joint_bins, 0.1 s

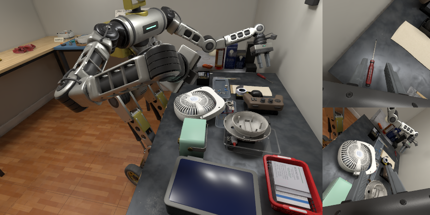R joints 54 62 -34 91 -48 94 -131, 418 -239 1036, -13 86 -50, 36 51 78, 40. L joints 47 28 20 52 37 -95 108, 576 437 831, 41 -40 -82, -70 -71 0, 36. Torso joints 360. Base. Camera 635 -702 1271, -49 66 -57, 84 54 -8

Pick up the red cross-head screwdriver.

128 128 128 128 128 128 128 94 130 127 127 116 127 138 122 85 128 128 128 128
